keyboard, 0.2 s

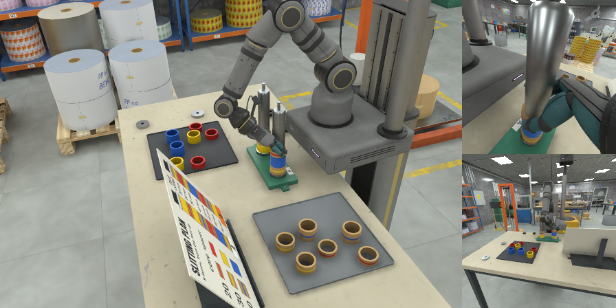R 110 748 1037, 53 80 28, 48 0 -88, 43, tips 14 8 105, 18 63 106, 4 64 105. Base. Camera 1646, -3 59 81, 100 5 0

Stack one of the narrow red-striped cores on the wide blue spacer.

> z4 thumb 0 -6 0 index 0 5 0 middle 0 4 0
